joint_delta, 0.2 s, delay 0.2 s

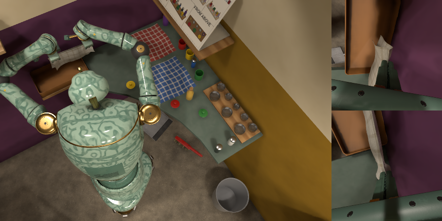R joints 129 2 -87 73 -119 102 -72, 590 73 200, 37 16 -91, 84 37 40, 2. L joints 127 48 -80 114 142 -138 50, 522 241 199, 36 16 -92, 84 37 40, 2. Torso joints 181. Base. Camera -414 -213 1451, 40 -8 -91, -12 -99 3

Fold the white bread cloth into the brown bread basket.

R499442502497456456580499 L484592523569444494461499 B500500500
